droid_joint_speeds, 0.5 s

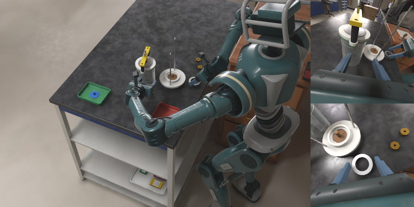R joints 77 19 -109 122 -149 85 105, 391 -14 34, 58 8 -81, 13 -99 0, 71. L joints 72 72 -94 99 -24 34 -89, 496 227 123, 39 -82 -41, -90 -43 1, 63. Torso joints 397. Base. Camera -422 1081 1415, 47 -46 -76, -72 -69 -3

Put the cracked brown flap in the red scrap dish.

[0.12, 0.18, 0.04, 0.16, 0.09, 0.00, -0.03, 0.35, 1.09, -0.03, -1.04, 0.63, -1.84, -0.35, 2.27, 0.76, -0.004, 0.000, 0.000, 0.000]
